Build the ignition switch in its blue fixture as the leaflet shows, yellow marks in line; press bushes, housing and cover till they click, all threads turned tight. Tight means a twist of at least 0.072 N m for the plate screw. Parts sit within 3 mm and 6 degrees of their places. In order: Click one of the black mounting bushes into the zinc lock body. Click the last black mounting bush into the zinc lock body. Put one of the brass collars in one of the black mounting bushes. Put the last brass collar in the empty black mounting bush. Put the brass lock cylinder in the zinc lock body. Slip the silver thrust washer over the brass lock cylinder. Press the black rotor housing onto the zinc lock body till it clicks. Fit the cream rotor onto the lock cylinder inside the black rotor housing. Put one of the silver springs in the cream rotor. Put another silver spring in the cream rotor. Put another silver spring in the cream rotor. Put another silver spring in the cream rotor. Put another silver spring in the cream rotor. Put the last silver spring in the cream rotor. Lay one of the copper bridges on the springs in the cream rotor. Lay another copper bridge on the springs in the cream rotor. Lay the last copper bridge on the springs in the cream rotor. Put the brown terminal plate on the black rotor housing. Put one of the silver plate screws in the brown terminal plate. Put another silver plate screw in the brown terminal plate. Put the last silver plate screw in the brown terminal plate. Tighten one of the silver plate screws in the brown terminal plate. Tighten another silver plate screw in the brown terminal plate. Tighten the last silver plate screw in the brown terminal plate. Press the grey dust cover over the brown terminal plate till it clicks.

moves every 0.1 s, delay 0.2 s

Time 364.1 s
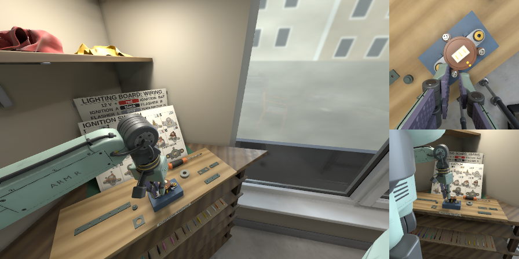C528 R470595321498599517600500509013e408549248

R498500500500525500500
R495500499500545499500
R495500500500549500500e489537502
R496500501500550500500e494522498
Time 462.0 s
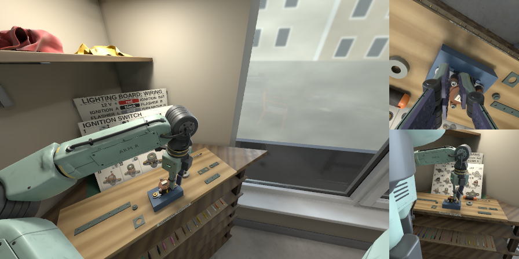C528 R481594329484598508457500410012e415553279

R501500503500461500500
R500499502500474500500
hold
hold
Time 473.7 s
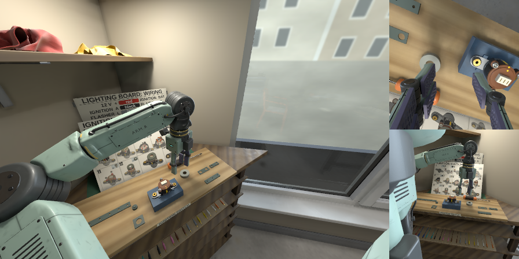C528 R485590347495600503446500416054e421555290

R502528507e496514503
R501521502501500499500e496510500
R500512500
hold
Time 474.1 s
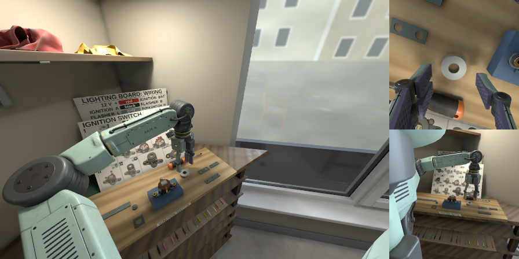C528 R488600357500600500443499418058e424558296

hold
hold
R500504500
R500509499
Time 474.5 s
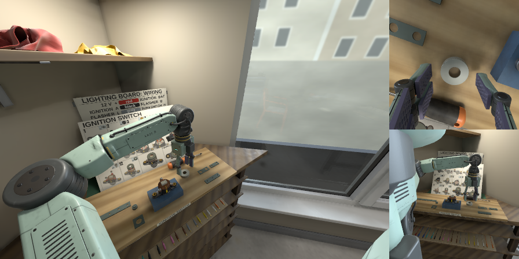C528 R488603357500600500443500418058e423559296

R499512499
R499511499
R500508500
R501506500
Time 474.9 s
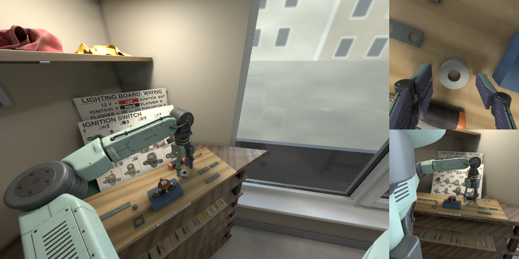C528 R488607357500600500443500418058e423561296

R500504500
R500502500
R500501500
R500501500500500500468
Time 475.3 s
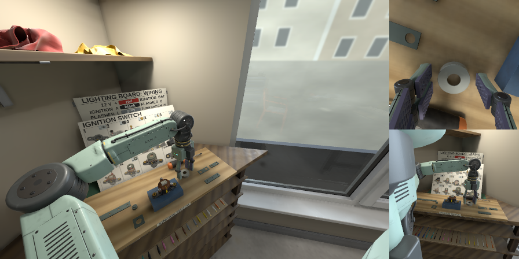C528 R488609357500600500443500418058e422562296

hold
hold
hold
hold
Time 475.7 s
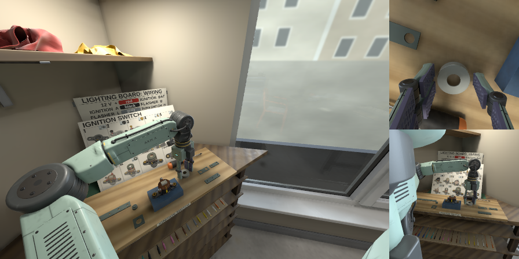C528 R488609357500600500443500418047e422562296

hold
hold
hold
hold
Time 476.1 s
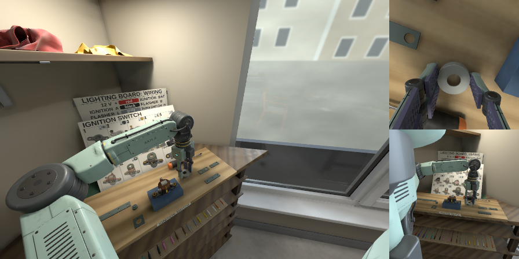C528 R488609357500600500443500418041e422562296

hold
R500490500
R500479500e503488499
R500468499e505482498
R498464496e504481496
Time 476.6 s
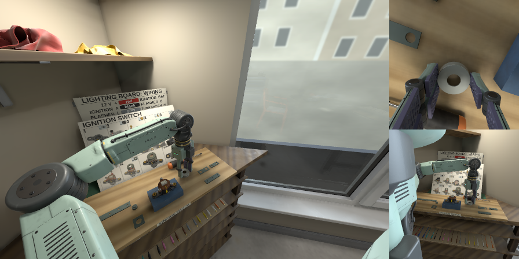C528 R488607357500600500443500418041e422562295

R492462486e498483488
R484464474e489485477
R476475461e480492465
R471486454e475499458
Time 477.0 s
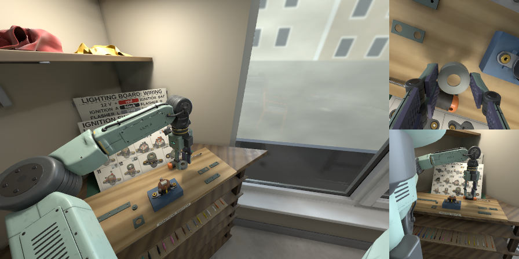C528 R485592353500600501443501418041e423555293

R471495453e475505457
R475499458e480500457
R484501473e489493467
R492502487e497490480
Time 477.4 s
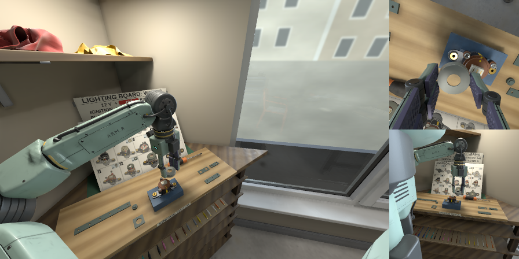C528 R474587333500600501443501418041e412554273

R497503496
R499504499
hold
R500501500
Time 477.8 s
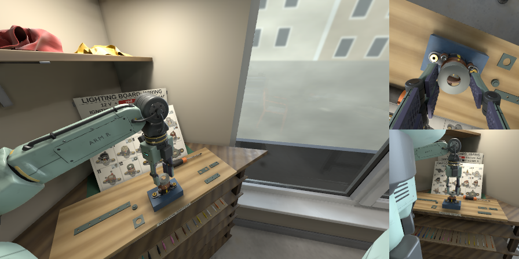C528 R471588330500600500443500418041e411551267

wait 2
R500501500
R500504500
R499506500
R499506501
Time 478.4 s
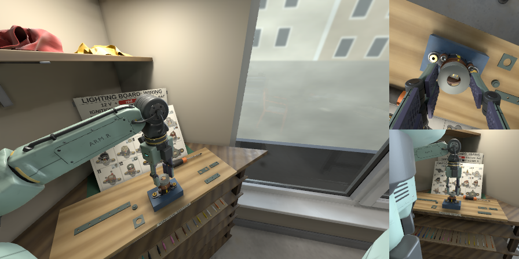C528 R471588330500600500443500418041e411552267

R500506500
R500506500
R500505500
R499503500
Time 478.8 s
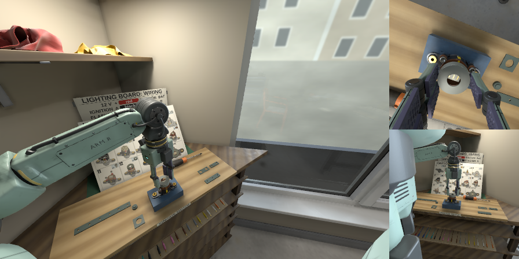C528 R471591330500600500443500418041e410553267

R500503500
hold
R500500500
hold
hold
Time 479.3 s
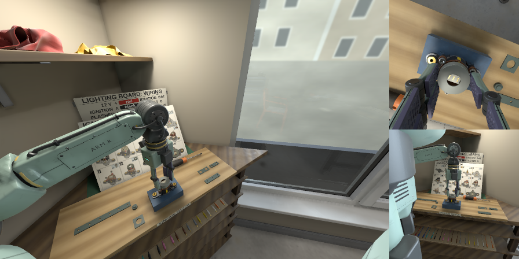C528 R471592330500600500443500418041e410554267

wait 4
R500502500
R500505500
R500507500
R500510500
R500511500
hold
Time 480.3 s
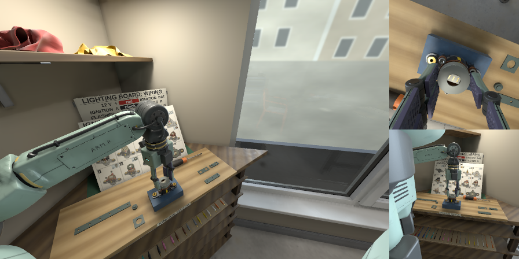C528 R471592330500600501443501418041e410554268

hold
hold
R500501501500500500500
hold
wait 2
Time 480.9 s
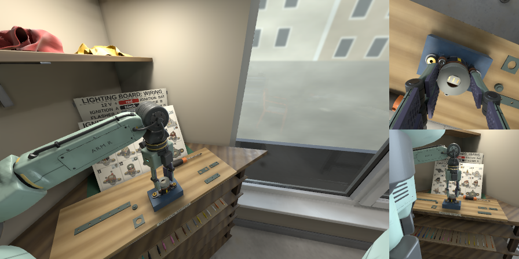C528 R471593330500600501443501418041e410555268

R500500500500500500500
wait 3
R500500500500500500517
hold
hold
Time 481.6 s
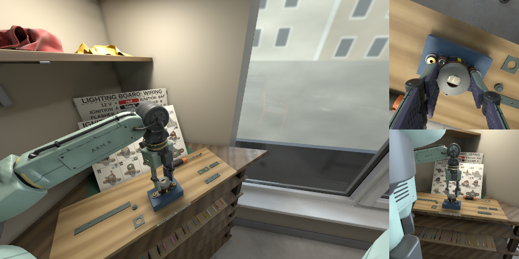C528 R471593330500600500443500418041e410555268

hold
hold
hold
R500499500
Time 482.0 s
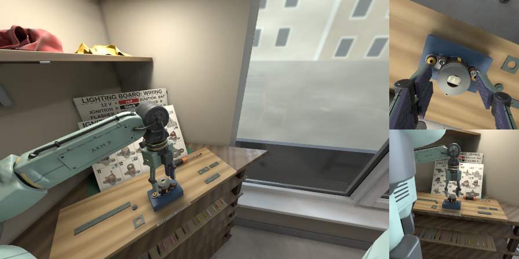C528 R471593330500600500443500418058e410555268

R500495500
R500489500
R500480500
R500475500
R500473500e506486500
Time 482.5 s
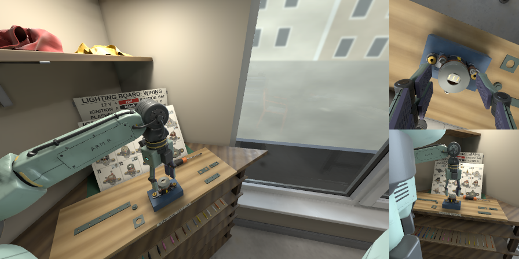C528 R471591330500600500443500418058e410554268

R500475500e507485500
R500479500
R500485500
R500491500
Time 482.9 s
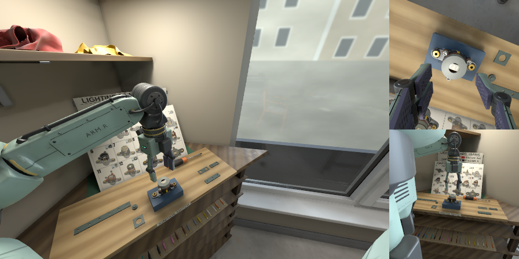C528 R471580330500600500443501418058e412549268

R500495500
R500498500
hold
hold
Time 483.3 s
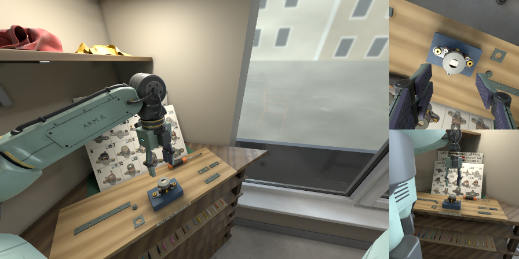C528 R471575330500600500443500418058e413547268

hold
hold
hold
hold
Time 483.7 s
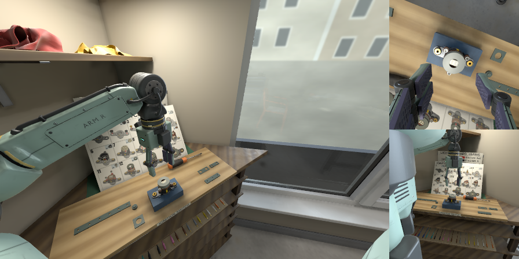C528 R471575330500600500443500418058e413547268

hold
hold
hold
hold
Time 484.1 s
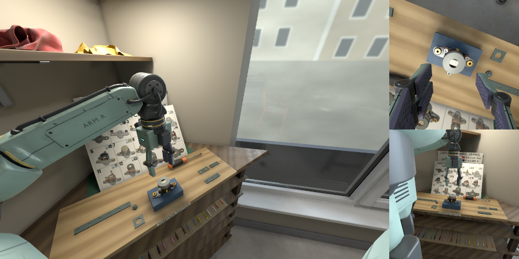C528 R471575330500600500443500418058e413547268

done
